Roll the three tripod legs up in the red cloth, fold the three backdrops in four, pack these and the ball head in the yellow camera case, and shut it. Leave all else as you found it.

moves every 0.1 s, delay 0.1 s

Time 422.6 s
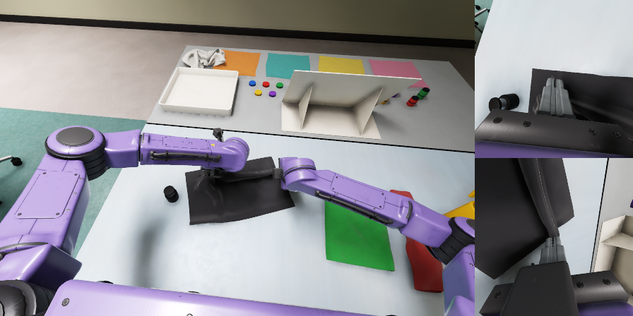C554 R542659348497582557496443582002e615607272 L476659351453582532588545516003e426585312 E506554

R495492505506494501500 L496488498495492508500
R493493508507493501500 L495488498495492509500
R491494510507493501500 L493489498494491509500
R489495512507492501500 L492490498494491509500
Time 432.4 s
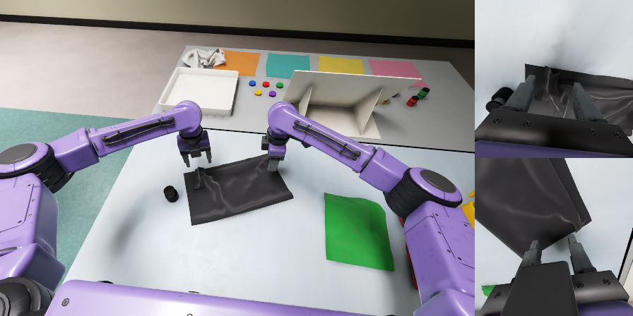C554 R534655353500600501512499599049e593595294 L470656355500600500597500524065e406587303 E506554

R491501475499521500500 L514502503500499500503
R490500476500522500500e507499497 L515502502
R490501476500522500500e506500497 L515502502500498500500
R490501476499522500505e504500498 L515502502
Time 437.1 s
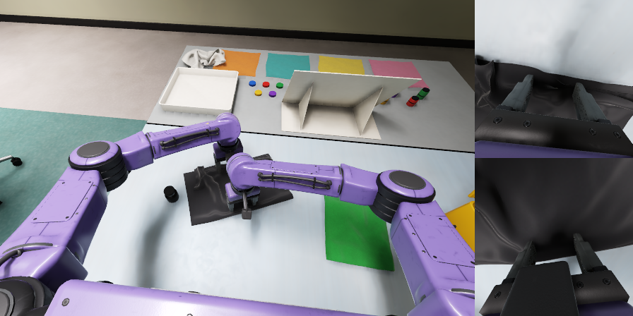C554 R508671321500600500596500528068e586599295 L496671359499600500596501528070e431595311 E506554

R500504500 L500505500
R501503500500500500495 L499505500500500500496
L499504500
R501503500 L499504500499500501497
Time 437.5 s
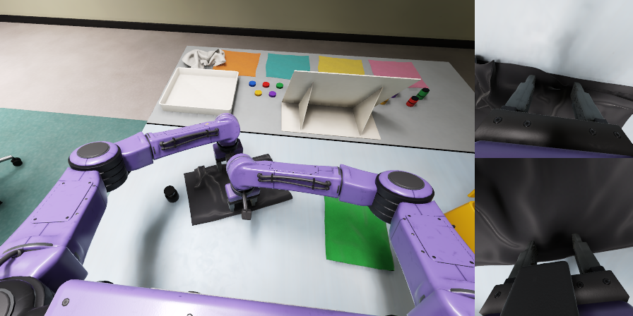C554 R508671322500600500596500528063e586600295 L496671360501600500596499528064e431595311 E506554

hold
hold
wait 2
L499503500
L499503500500500501503
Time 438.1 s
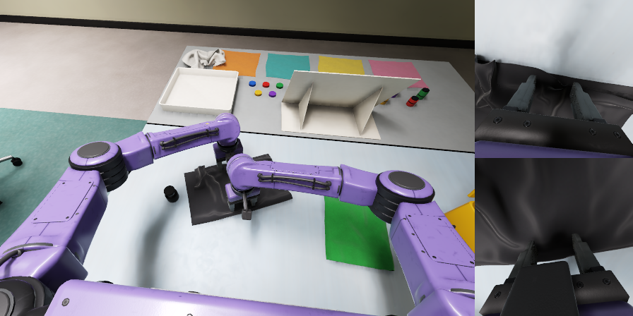C554 R508671321500600500596500528063e586600295 L496671360501600500596500528061e431595311 E506554

L499504500
hold
L499504500500500501497
hold
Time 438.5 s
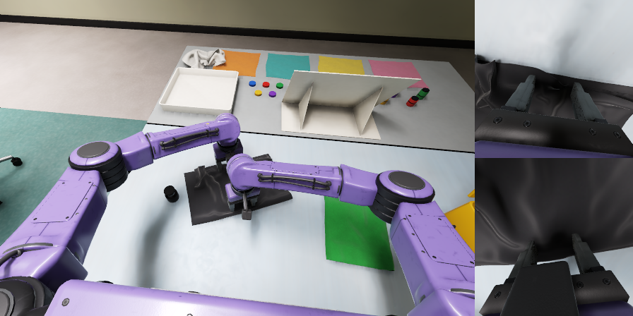C554 R508671321500600500596500528063e586600295 L496671360500600500596500528064e431595311 E506554

hold
L499503500
hold
L499504500
L499504500499500501503
hold
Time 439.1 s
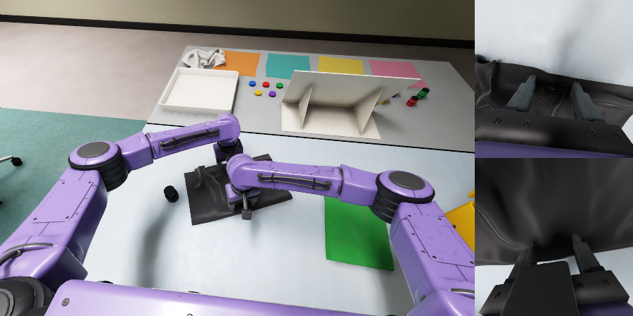C554 R508671321500600500596500528063e586600295 L496671360500600500596500528062e431595311 E506554

L499504500499500501497
hold
hold
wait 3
L499503499500500501503
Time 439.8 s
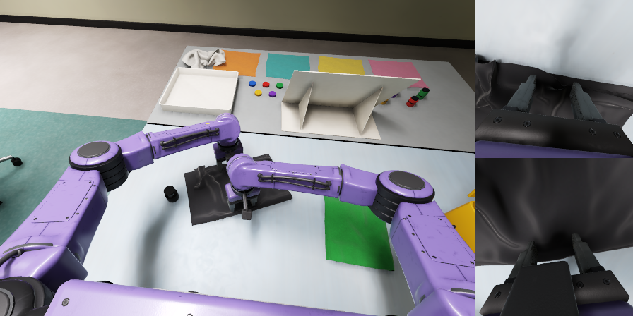C554 R508671321500600500596500528063e586600295 L496671360500600500596500528061e431595311 E506554

hold
L499504500
L499504500499500500497
hold
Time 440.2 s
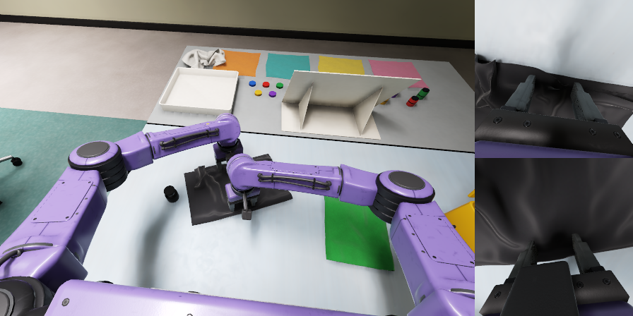C554 R508671321500600500596500528063e586600295 L496671360500600500596500528064e431595311 E506554

hold
hold
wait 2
L499504500500500501503
hold
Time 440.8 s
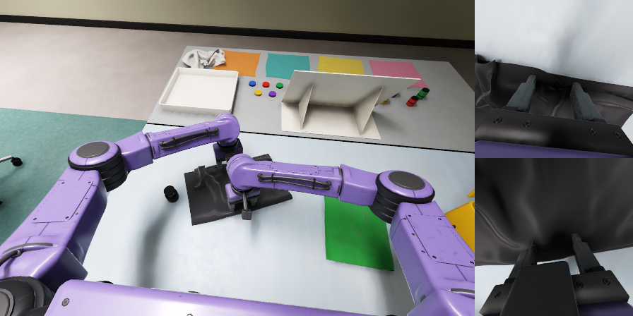C554 R508671321500600500596500528063e586600295 L496671360501600500596499528061e431595311 E506554

hold
L499504500499500501497
hold
hold
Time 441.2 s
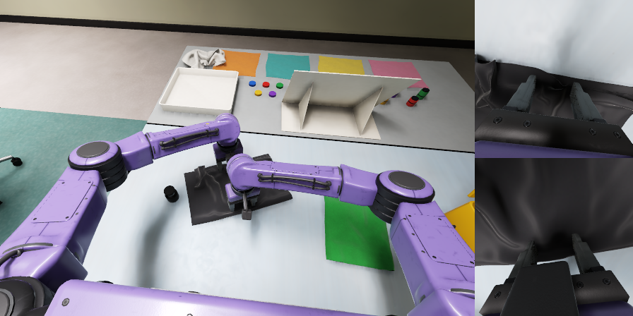C554 R508671321500600500596500528063e586600295 L496671360500600500596500529061e431595311 E506554

hold
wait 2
L499504500500500501503
hold
hold
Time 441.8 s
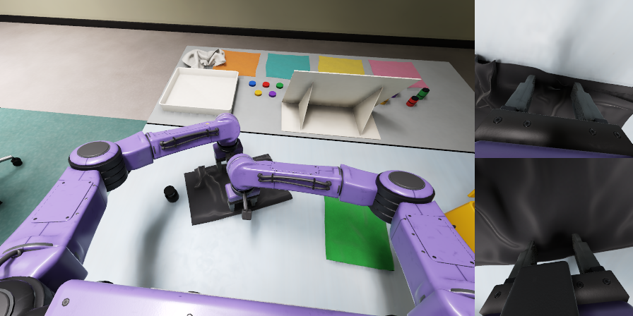C554 R508671321500600500596500528063e586600295 L496671360500600500596500529064e431595311 E506554

L499503500499500501497
hold
L499504500
hold
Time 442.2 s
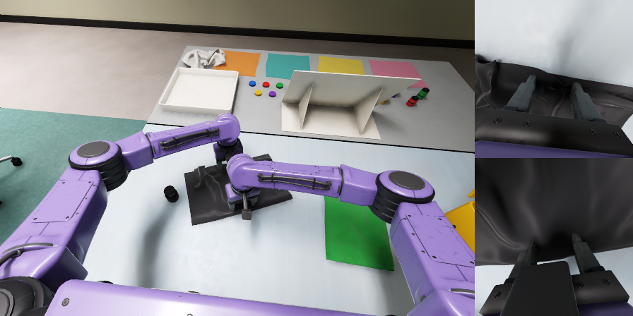C554 R508671321500600500596500528063e586600295 L496671360500600500596500529061e431595311 E506554

R501503500500500500493 L499504500500500501495
hold
R501503500500500500497
hold
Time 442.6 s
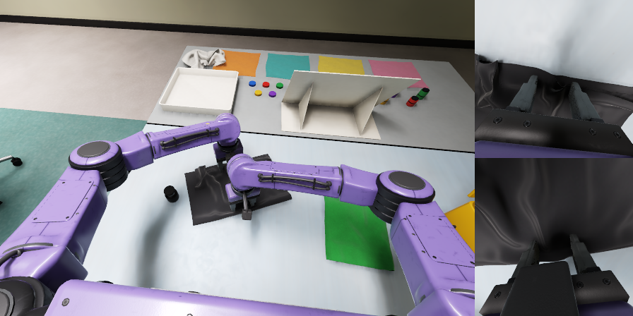C554 R508671321500600500596500528054e586600295 L496671360500600500596500529056e431595311 E506554

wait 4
R500504501500500499503
R500503501
hold
R500503501500500500497
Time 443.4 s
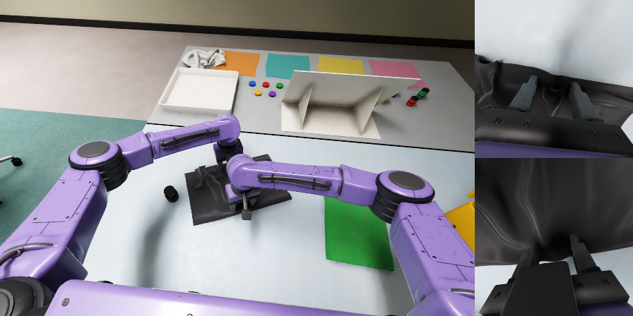C554 R508671321500600500596500528057e585600295 L496671360500600500596500529056e431595311 E506554

hold
hold
hold
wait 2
R501503501500500500503
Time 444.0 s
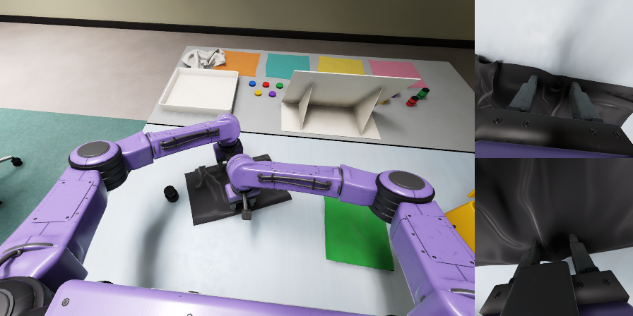C554 R508671321500600500596500528054e586600295 L496671360500600500596500529056e431595311 E506554

hold
hold
R501503500500500499497
L499505500
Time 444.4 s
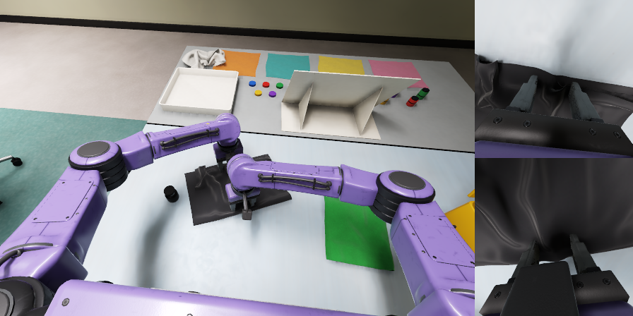C554 R508671321500600500596500528057e586600295 L496671360500600500596500529056e431595311 E506554

hold
L499504499
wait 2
R500503501499500500503
hold
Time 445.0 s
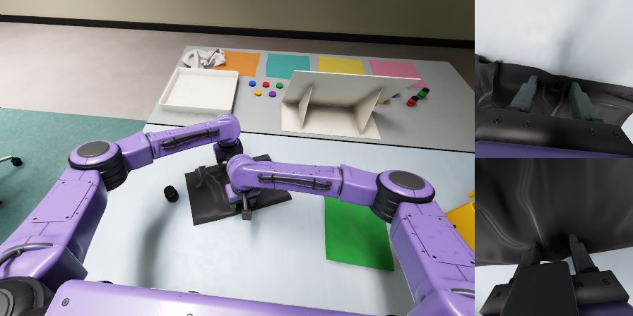C554 R508671321500600500596500528054e586599295 L496671360500600500596500529056e431595311 E506554

hold
R500503500500500500497
hold
hold
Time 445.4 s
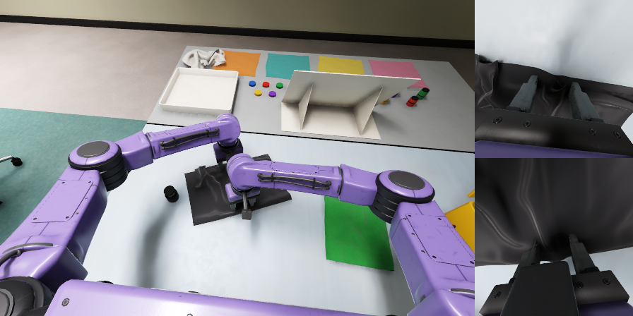C554 R508671321500600500596500528054e586599295 L496671360500600500596500529056e431595311 E506554

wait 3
R501503501500500499503
L499505500
hold
R501503500500500500497 L499504500
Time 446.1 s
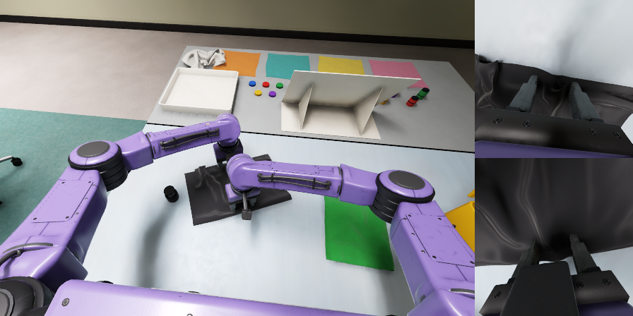C554 R508671321500600500596500528057e585599295 L496671360500600500596500529056e431595311 E506554

hold
hold
hold
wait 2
R500503501500500500503
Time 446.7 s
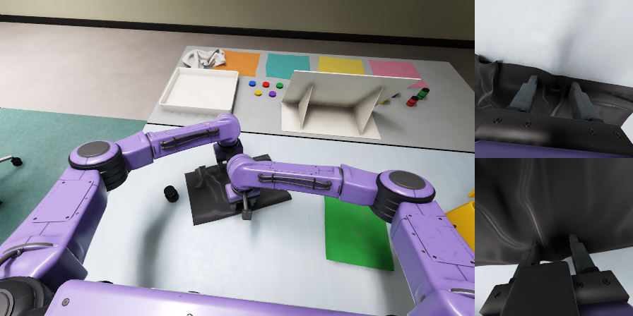C554 R508671321500600500596500528054e586599295 L496671360500600500596500529056e431595311 E506554

hold
R500503501500500500497
hold
hold
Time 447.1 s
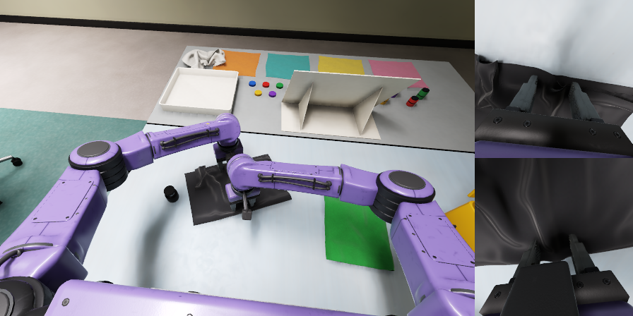C554 R508671321500600500596500528054e586599295 L496671360500600500596500529056e431595311 E506554

hold
R501503500500500499495 L499505500499501500493
hold
hold
L499504499500500501500
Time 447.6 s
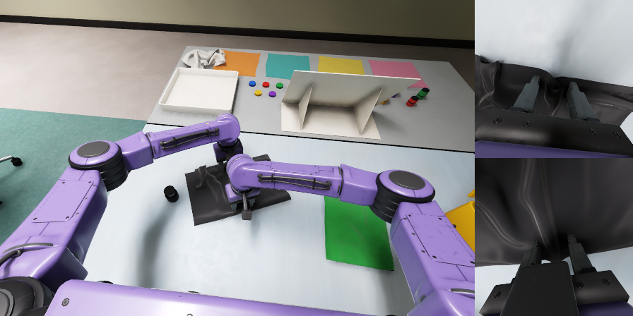C554 R508671321500600500596500528049e586599296 L496671360501600500596499528050e431595311 E506554

hold
hold
hold
hold
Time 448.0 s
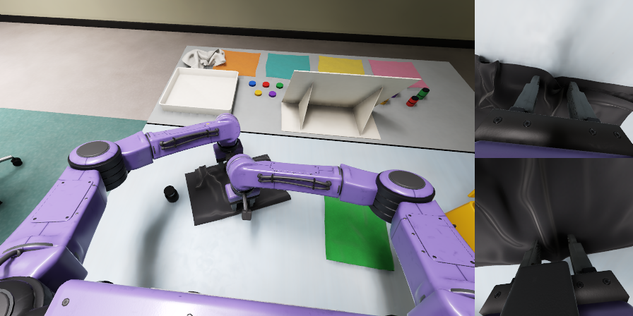C554 R508671321500600500596500528049e586599295 L496671360500600501596499528050e431595311 E506554

hold
hold
hold
hold
hold
hold
L499505500
hold
L499504500
hold
hold
hold
hold
hold
hold
hold
hold
hold
L499505499
hold
hold
L499504500
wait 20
R501504501499500500493 L499505499499500501493
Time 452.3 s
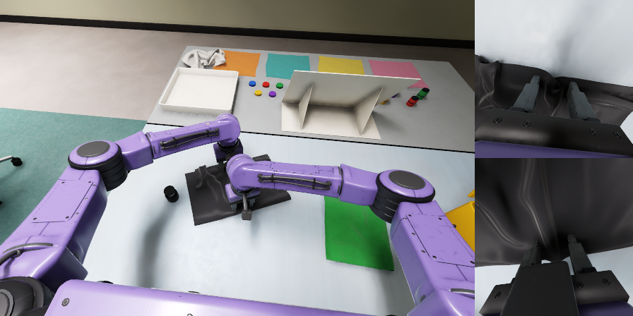C554 R508671321500600500596500528049e586599295 L496671360500600500596499528050e431595311 E506554

hold
R501503501 L498504500499500501497
hold
R501503501500500499493 L498505500499500501495
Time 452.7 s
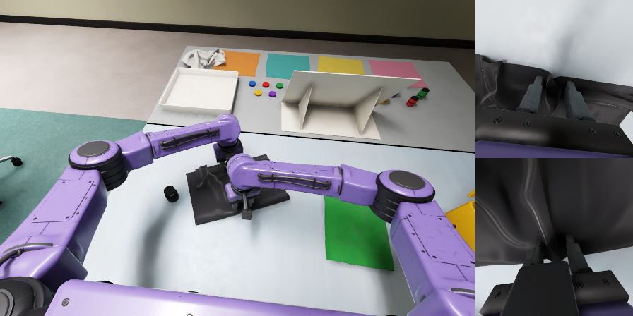C554 R508671322500600500596500528042e586599296 L496671360500600500596500528040e431595311 E506554

hold
R500503500 L499504500
hold
R500503500500500500493 L499504500500500501493
hold
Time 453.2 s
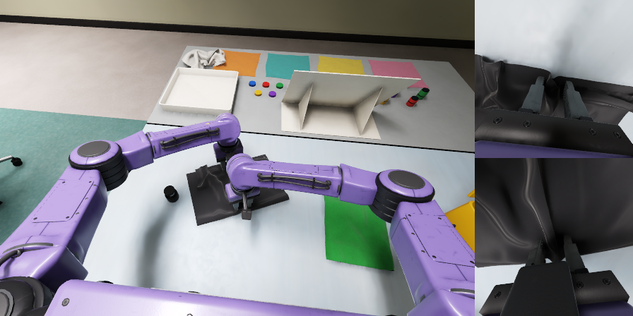C554 R508671321500600500596500528035e585599296 L496671360500600500596500529035e431595311 E506554

hold
hold
R501503500500500500493 L498505500499500500493
hold
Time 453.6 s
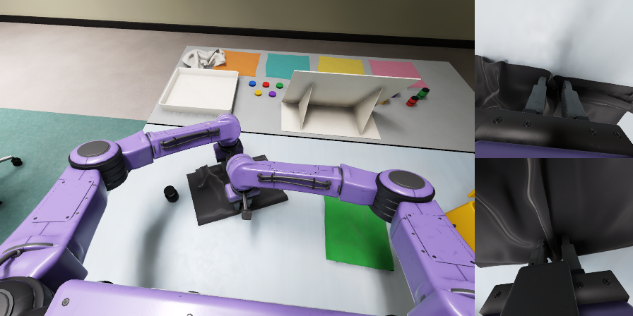C554 R508671321500600500596500528028e586599296 L496671360500600500596500529029e431594311 E506554

L498504500499500500497
hold
hold
hold
hold
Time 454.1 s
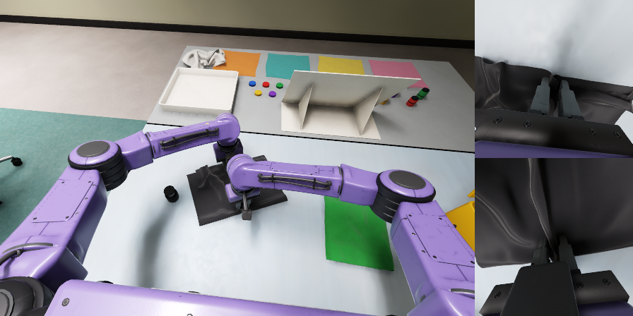C554 R508671321500600500596500528021e586599295 L496671360501600500596499529019e431595311 E506554

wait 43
R501503501500500499493 L498505500500500501495
hold
L498504500
hold
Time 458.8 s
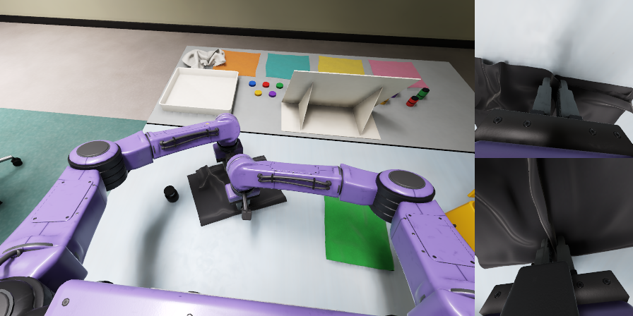C554 R508671322500600500596500528014e586599296 L496671360501600500596499529015e431595311 E506554

hold
hold
hold
R500504500
hold
R500503500
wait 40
R500504501499500500494 L499504500500500501494
hold
R501503501 L499504500499500501497
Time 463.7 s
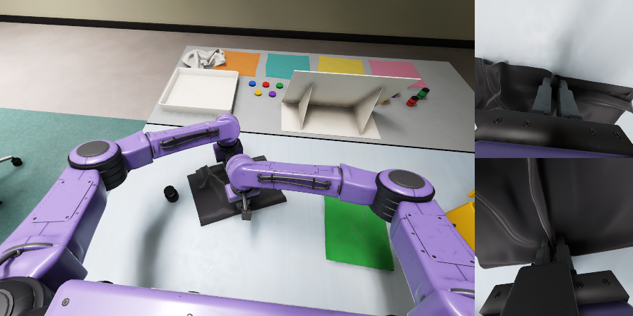C554 R508671321500600500596499528007e585599296 L496671360500600500596500529009e431594311 E506554

hold
R501503500500500500495
L500504500500501500500
hold
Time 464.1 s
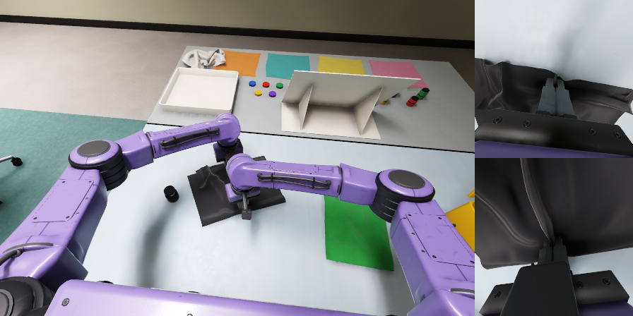C554 R508671321500600500596500528006e585599296 L496671360500600500596500529005e431594312 E506554

hold
hold
R500504501
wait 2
R501503500
hold
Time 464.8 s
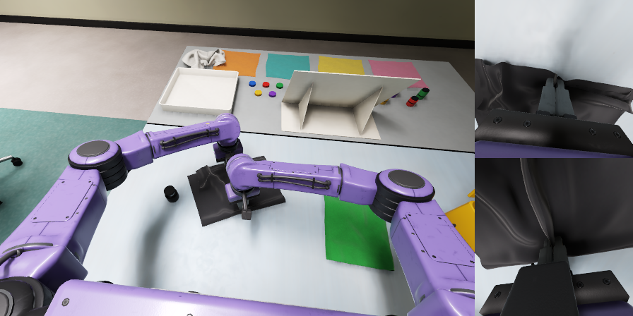C554 R508671322500600500596500528006e585599296 L496671360500600500596500528005e431594312 E506554

hold
hold
R501504500
hold
hold
hold
hold
hold
hold
hold
R501503501
hold
hold
R500504500
hold
hold
hold
R501503500
hold
hold
R501504500
hold
L500503500
hold
L500504500
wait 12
R501503501
hold
hold
R500504500
hold
hold
hold
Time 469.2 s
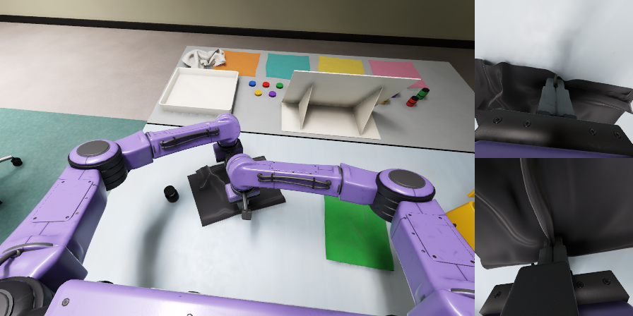C554 R508671322500600500596500528006e585599296 L496671360500600500596500528005e431594312 E506554

hold
R501503500
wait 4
R500502501 L500502500
R500499501 L500500500
R500494501 L500495500500499500500
R501488500 L500489500
R501480500500499500500 L500481500500498500500
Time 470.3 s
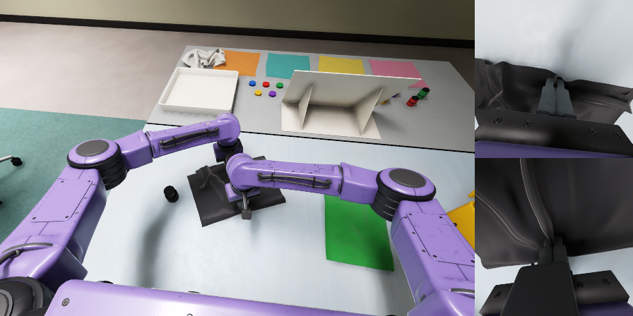C554 R508670321500600500596500528006e585598295 L496670359500600500596500528005e431594311 E506554

R501474500500498500500e506488502 L500474500500498500500
R502469501500496500500e507486502 L501469500500496500500
R504466502500495500500e508484502 L501466501500495500500
R507464503499495500500e510481502 L502464501499495500500
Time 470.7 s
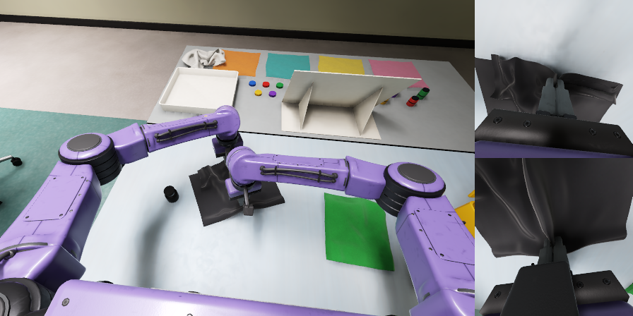C554 R508662321500600500595500531006e587594296 L496662359500600500595500531005e429590312 E506554

R510464503499495500500e511480501 L503464501499495501500
R512465504499495500500e512481500 L504465501500495501500
R514467504500494500500e512482499 L505467500500494501500
R515470505500492500500e513484498 L505470500500492500500
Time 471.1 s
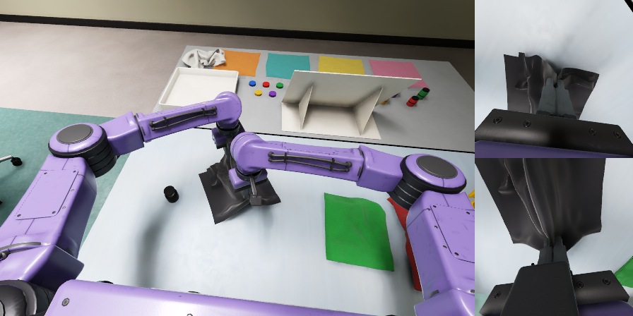C554 R512650322500600500593500536006e591588297 L497651360500600500593500537005e429584313 E506554

R517472505500489500500e515487496 L505471500500490500500
R520473507500487500500e515489495 L506473500500487500500
R523474508500485499500 L508474500500486500500
R526475510500485499500 L509475499499485500500
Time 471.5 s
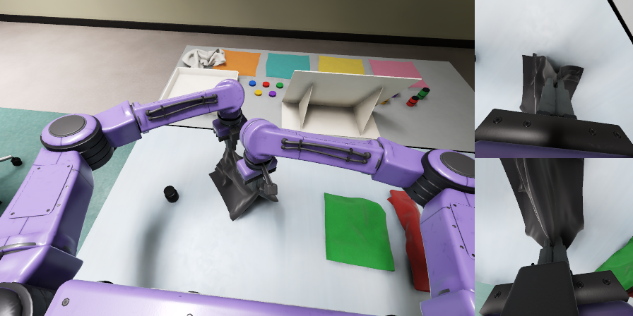C554 R517641324499600500588501547006e596583295 L499641360500600500588500548005e429579313 E506554

R528476511499484500500 L510476499499485500500e508487502
R530478513499485500500 L511478499500484500500e510489502
R531480514500485500500 L512480499500484500500
R532483514500485499500 L513484499500484500500
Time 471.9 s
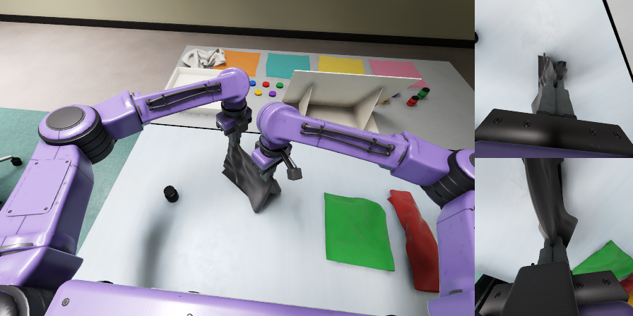C554 R526633328499600499579501562006e602580293 L502633359500600500578500562005e432574314 E506554

R532487514500484500500e517499489 L513487499500485500500
R531491515500484500500e514505490 L514491499500485500500
R531495515500484500500 L515494499500484500500
R531497516500483499500 L516496499500483500500
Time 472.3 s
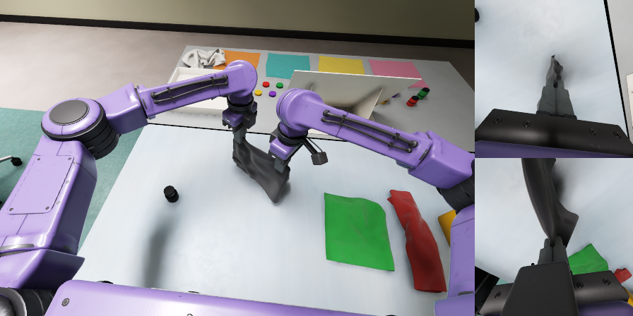C554 R535629332499600500568501573006e607579289 L506630359500600500568500573005e435571315 E506554

R532498517500483499500 L517497499500483500500
R532498518500483500500 L519497499500483500500
R532498519500483500500 L520497499500483500500
R532498520500483500500e507507493 L521498499500483500500
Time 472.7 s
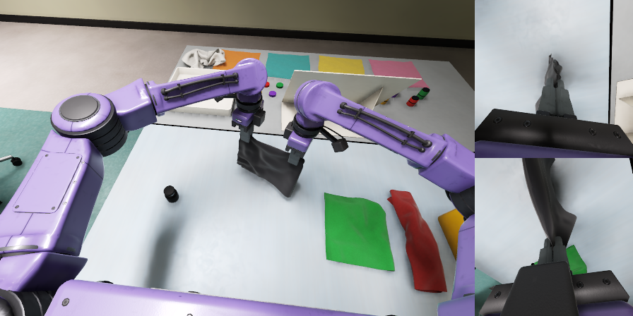C554 R545628338500600499553501585006e611581286 L511628359500600499553501585005e440568315 E506554

R531498521500483500500 L521499498500483500500
R529499521500483500500 L520499499501483500500e521499500
R528500521501483499500 L519499499501483500500e519499499
R525500520501484500500 L518500499500484500500e518500498
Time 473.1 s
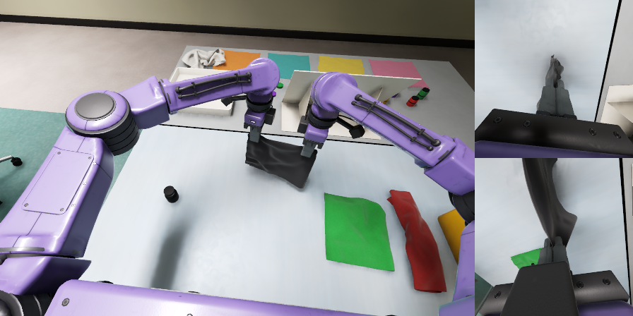C554 R557628345499600499534501594006e613583284 L519628359500600500533500594005e447567315 E506554

R522500519500485500500 L517500499500485500500e518499498
R518500516500487500500 L514500499500487500500
R514500514500489499500 L512500499500489500500
R510500510501492499500 L508500499500492500500
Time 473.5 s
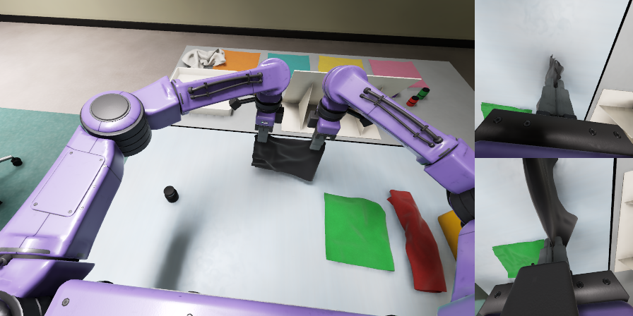C554 R563628351499600499519501598006e613584284 L524628358500600499519501598005e453567314 E506554

R506499507501495500500 L505499499500495500500
hold
R501500501500499500500
L500500500
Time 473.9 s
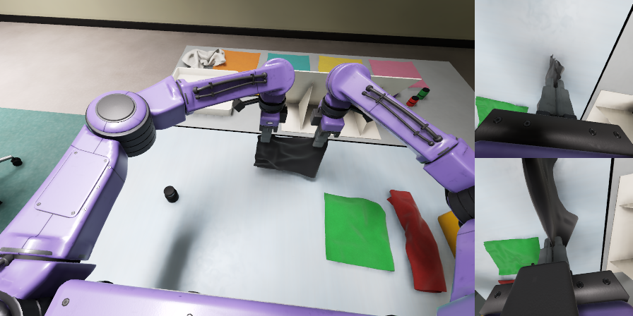C554 R566628354500600500512500599006e612585285 L526628358500600499511501599005e455566314 E506554

hold
hold
hold
hold
hold
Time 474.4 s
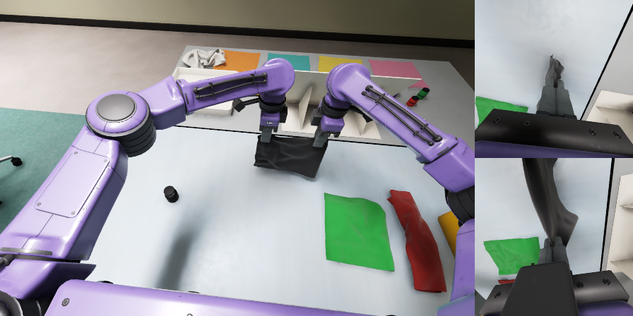C554 R566628353500600500512500599006e612585285 L526628358500600499512501599005e456566313 E506554

B498500500
B489500500
B476500500
L500498497 B463500500
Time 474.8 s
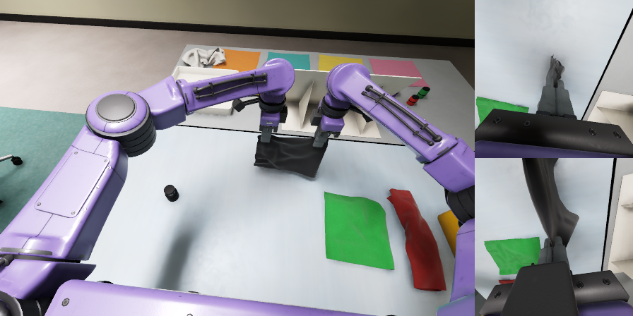C554 R566629353500600499512501599006e612584284 L526629357500600499512501599005e455566313 E506554

B452500500
B443500499
B436500499
B433500499
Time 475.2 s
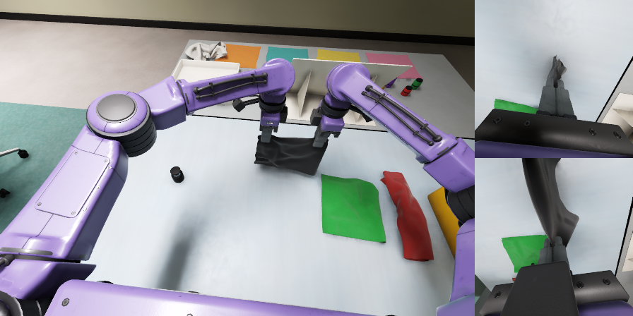C554 R566628353500600500512500599006e613584288 L526628358500600499512501599005e456566317 E506554

B433500500
B436500500
B441500500
B449500500
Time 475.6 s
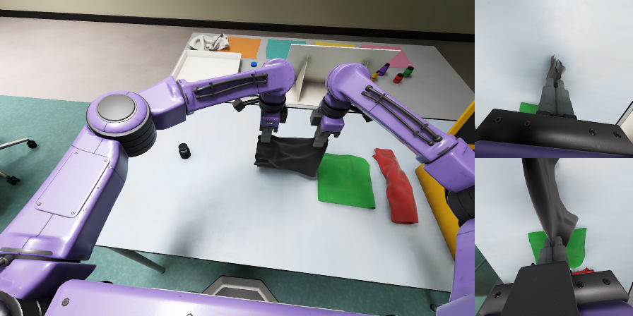C554 R566628354500600500512500599006e613585288 L526628358500600500512500599005e456566317 E506554

B460500500
B473500500
B487500500
hold
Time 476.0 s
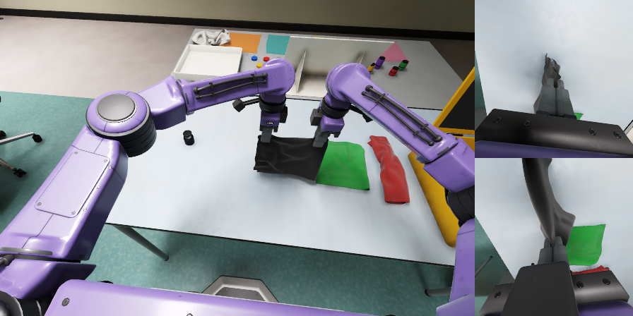C554 R566628354500600500512500599006e612585286 L526628359500600500512500599005e456567315 E506554

hold
hold
R500499499
hold
